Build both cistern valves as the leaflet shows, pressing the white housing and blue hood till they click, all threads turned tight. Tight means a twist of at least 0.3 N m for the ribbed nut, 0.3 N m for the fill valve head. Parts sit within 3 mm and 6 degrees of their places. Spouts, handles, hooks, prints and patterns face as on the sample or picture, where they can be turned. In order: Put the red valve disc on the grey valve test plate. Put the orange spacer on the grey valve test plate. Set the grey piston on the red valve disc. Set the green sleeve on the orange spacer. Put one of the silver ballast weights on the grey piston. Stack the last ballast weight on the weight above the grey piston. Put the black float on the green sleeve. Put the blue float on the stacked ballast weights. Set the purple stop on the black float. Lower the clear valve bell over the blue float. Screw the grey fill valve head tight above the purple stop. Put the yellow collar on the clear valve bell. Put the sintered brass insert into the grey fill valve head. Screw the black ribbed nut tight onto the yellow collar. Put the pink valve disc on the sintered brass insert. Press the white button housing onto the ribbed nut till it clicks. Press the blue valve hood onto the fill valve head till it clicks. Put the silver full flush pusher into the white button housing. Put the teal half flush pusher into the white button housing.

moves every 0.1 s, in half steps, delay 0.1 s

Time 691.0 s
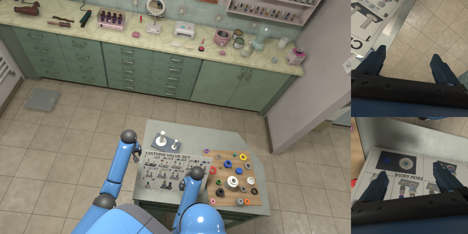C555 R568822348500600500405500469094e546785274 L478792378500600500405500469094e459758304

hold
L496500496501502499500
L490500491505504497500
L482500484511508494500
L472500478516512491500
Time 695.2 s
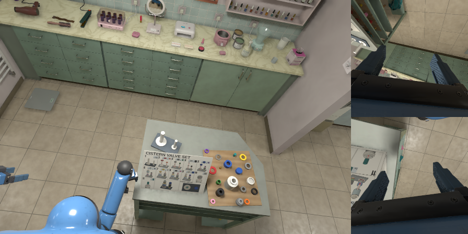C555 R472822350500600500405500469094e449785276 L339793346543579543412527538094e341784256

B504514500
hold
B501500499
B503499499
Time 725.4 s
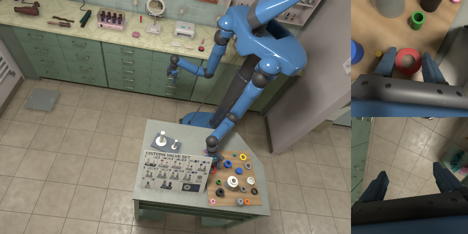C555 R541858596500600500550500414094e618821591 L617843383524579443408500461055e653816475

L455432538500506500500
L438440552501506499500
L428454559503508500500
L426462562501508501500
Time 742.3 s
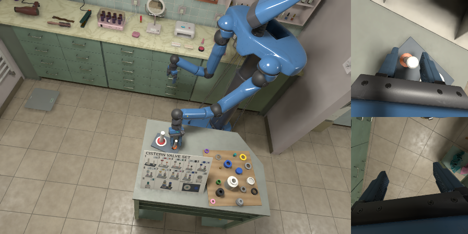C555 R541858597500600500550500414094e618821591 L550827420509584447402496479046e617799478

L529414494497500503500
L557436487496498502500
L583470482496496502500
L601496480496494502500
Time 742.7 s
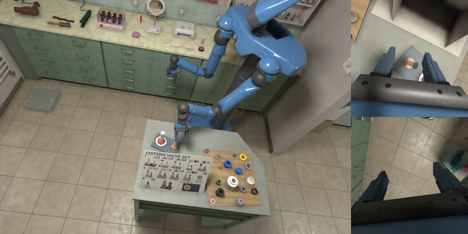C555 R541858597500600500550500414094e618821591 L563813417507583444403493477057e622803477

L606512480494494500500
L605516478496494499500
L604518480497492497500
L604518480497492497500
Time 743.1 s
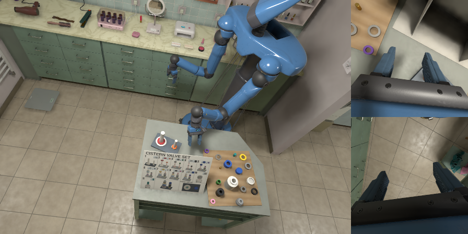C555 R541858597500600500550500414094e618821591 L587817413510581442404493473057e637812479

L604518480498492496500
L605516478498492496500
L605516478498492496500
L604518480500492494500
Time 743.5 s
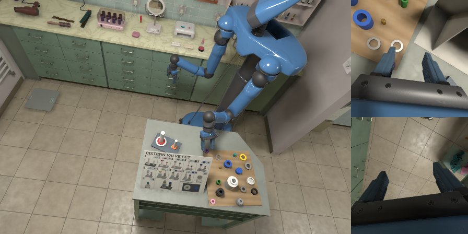C555 R541858597500600500550500414094e618821591 L607820409514580442405494468057e651818482

L602518481501492496500
L602516481501494496500
L604516480501494496500
L604516480501492496500
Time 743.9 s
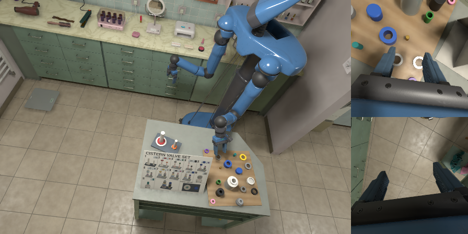C555 R541858597500600500550500414094e618821591 L633824404520581444407498463057e663820487

L604516480501492496500
L601516480500492497500
L601516480500494497500
L602516481500494497500
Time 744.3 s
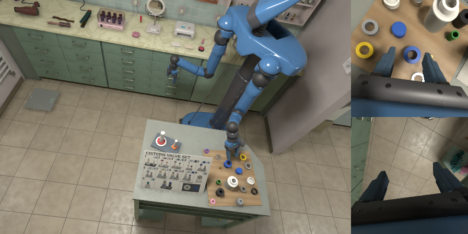C555 R541858597500600500550500414094e618821591 L655828399525581446409500458057e670821493

L604516480499494499500
L601516480499494499500
L594518482497494497500
L581520484497494497500
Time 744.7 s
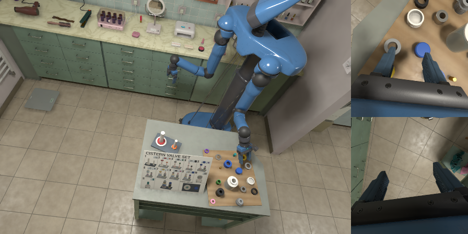C555 R541858597500600500550500414094e618821591 L677832395528579446411500454057e672821497

L559522488499496499500
L536522492
L520516496
L507508498
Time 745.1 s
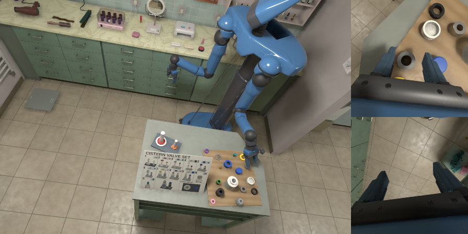C555 R541858597500600500550500414094e618821591 L684836394528579446412500453057e673821499

hold
L500500500
L500500500
hold
L500502500
L500510500
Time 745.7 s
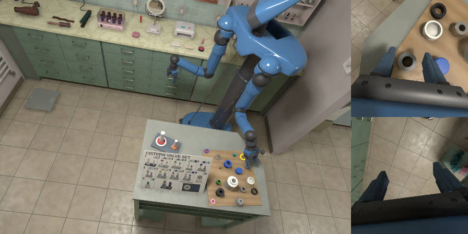C555 R541858597500600500550500414094e618821591 L684836394529579446412500453057e673821499

L499520499
L499536499497498500500
L500546500
L500540500
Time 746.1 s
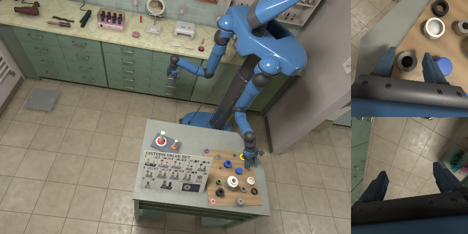C555 R541858597500600500550500414094e618821591 L684843394529579446412500452057e673821502

L500524500
L499512501
hold
L500500500
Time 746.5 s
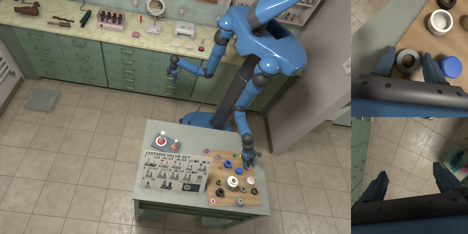C555 R541858597500600500550500414094e618821591 L684847394529578445412499452057e673821503

L500500500500500500460
L500500500500500500460
L500500500500500500460
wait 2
L500498500500500500490
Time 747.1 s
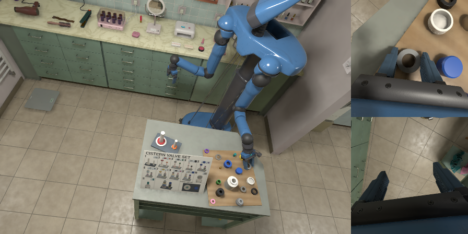C555 R541858597500600500550500414094e618821591 L684847394529578445412499452047e673821503

L500496500500500500490
L500486500500500500490
L496472502
L476454506500504500500
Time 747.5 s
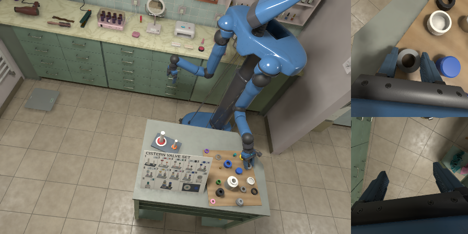C555 R541858597500600500550500414094e618821591 L683843394529578445412499453047e673821502

L454440510503506500500
L430440515503508500500
L410450519501510501500
L401464521501510501500
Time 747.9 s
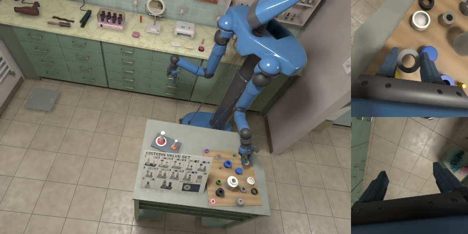C555 R541858597500600500550500414094e618821591 L666831398525579444409500459047e673821499

L398472522501510501500
L395476522501512501500
L394480523501512501500
L394482523501512501500
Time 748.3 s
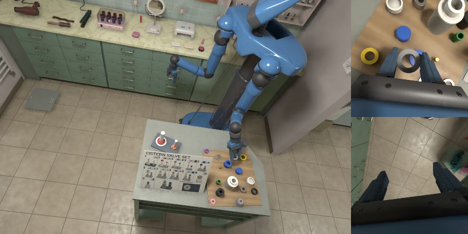C555 R541858597500600500550500414094e618821591 L643826403520580443406500467047e670821494

L394482520501512501500
L394480520501512501500
L394482523501512501500
L394482523501512501500
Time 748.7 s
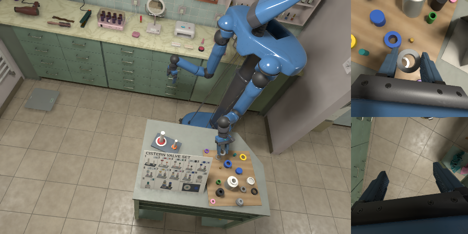C555 R541858597500600500550500414094e618821591 L620822408515580442403500475047e661820487

L394480523501512501500
L395480524500512500500
L397480523500512500500
L395480522501514501500
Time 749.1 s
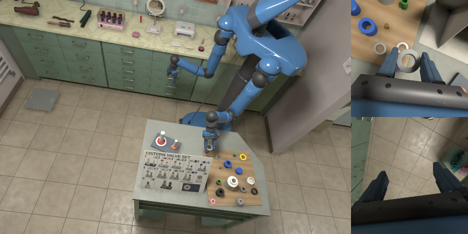C555 R541858597500600500550500414094e618821591 L599818412511580441402500483047e648817482

L395480522501514501500
L395482524499512501500
L395482524499512501500
L395480524499512501500
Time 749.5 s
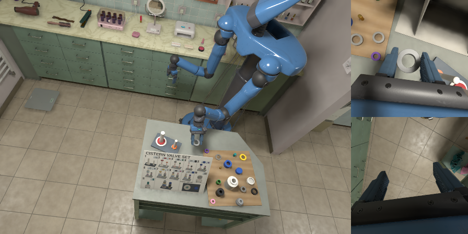C555 R541858597500600500550500414094e618821591 L573814418504580440400500493047e634811480

L395478524499512501500
L397480523500512500500
L397480523500512500500
L395480524499512501500
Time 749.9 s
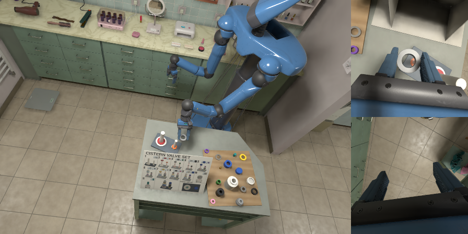C555 R541858597500600500550500414094e618821591 L550809423499580440400500502047e619802480

L397480523499512501500
L402484523499512501500
L410490519499512501500
L431500514499508501500
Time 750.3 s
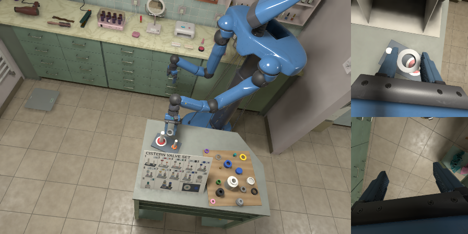C555 R541858597500600500550500414094e618821591 L529806428494579439400500510047e606790481

L455506508499506501500
L479508503
L493508502
hold
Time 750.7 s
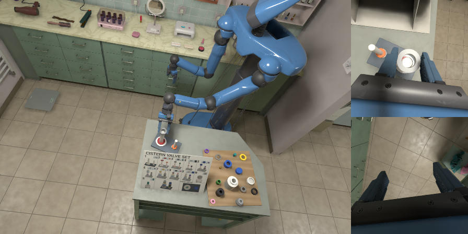C555 R541858597500600500550500414094e618821591 L524808429493579439401500512047e603787482

hold
hold
L501508501
L503516503
L503520503
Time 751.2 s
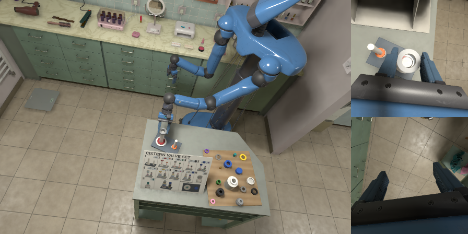C555 R541858597500600500550500414094e618821591 L525810429493579439401500512047e603788482

L501522501
L500530500
L500542500
L500556500
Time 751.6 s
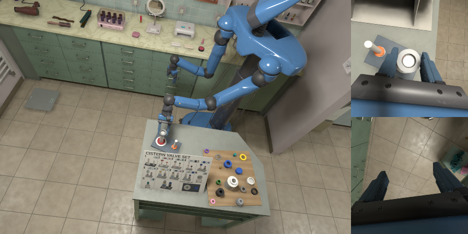C555 R541858597500600500550500414094e618821591 L525816429493579439401500512047e605789483

L501566501
L501568501
L500568500
L500562500
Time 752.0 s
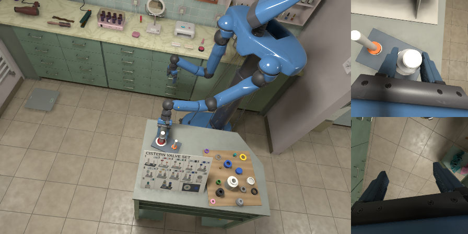C555 R541858597500600500550500414094e618821591 L525830429493579439401500512047e607791483

L501554501
L501536501
L500522500500500500511
hold
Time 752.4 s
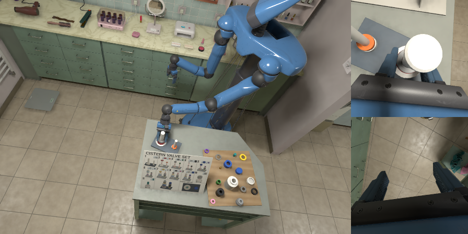C555 R541858597500600500550500414094e618821591 L525841429493579439401500512047e607792483

hold
hold
L500500500
hold
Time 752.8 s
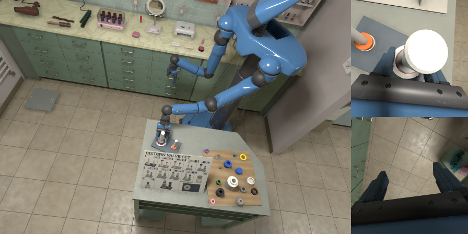C555 R541858597500600500550500414094e618821591 L525841429493579439401500512058e607792483

hold
L501486501
L500468500
L500442500
L500420500
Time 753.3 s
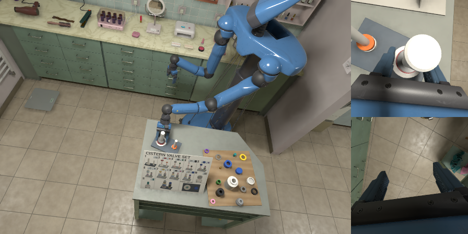C555 R541858597500600500550500414094e618821591 L525834429493579439401500512058e607792483

L500404500
L504396498500500500480
L518400495
L536416489499498499500
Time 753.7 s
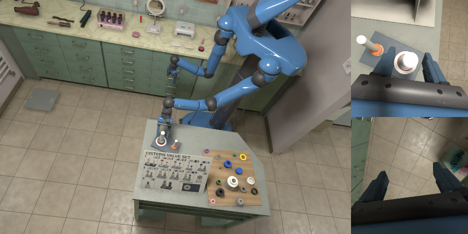C555 R541858597500600500550500414094e618821591 L525815429492579439401500512055e605790482

L568456480499494499500
L595492475499492499500
L606514471499492499500
L606522468496494499500
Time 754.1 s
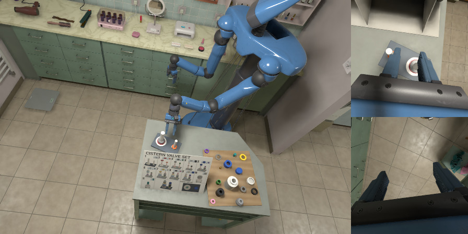C555 R541858597500600500550500414094e618821591 L545808424495578438400500508038e615799481

L604526464496494499500
L601526462499492499500
L598526456499492499500
L596526452496492499500
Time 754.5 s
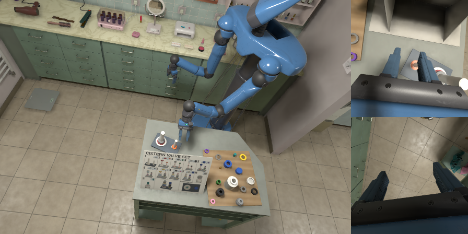C555 R541858597500600500550500414094e618821591 L567813416498577436400500503038e631809480

L595526448496492499500
L590524444496494499500
L587524441496494499500
L584524438497492500500
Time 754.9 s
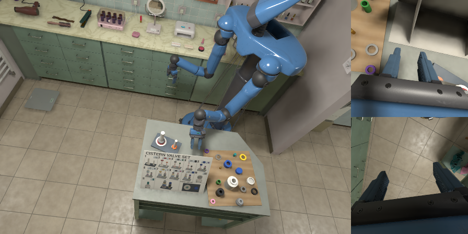C555 R541858597500600500550500414094e618821591 L585818405501575434400501499038e644815480

L581524433497492500500
L578524427496494499500
L573524423496494499500
L569524422497494500500
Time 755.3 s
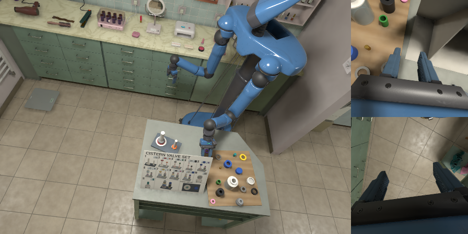C555 R541858597500600500550500414094e618821591 L604825388505573432400501493038e652817478

L568524418497494500500
L563524417496494499500
L558524420496494499500
L548524428496494502500
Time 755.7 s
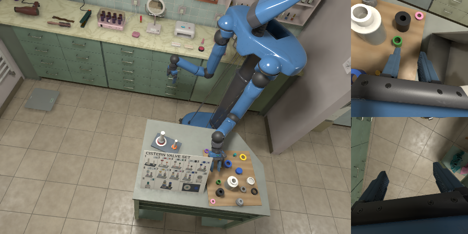C555 R541858597500600500550500414094e618821591 L617830372508572431401501489038e655816472

L535524446
L524524467
L510516485499498499500
L502508494
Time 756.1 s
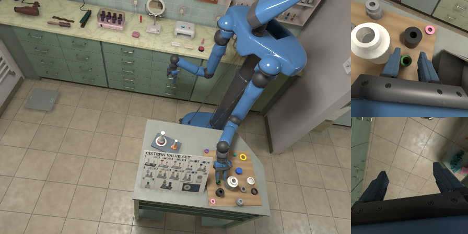C555 R541858596500600500550500414094e618821591 L625835361509571431401500486038e656815469

hold
L500500500
hold
hold
L500508500
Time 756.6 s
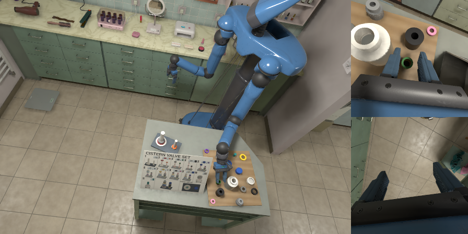C555 R541858597500600500550500414094e618821591 L625836361510571430401500486038e656815469

L499518501
L500530503
L500538503499502501500
L501534501
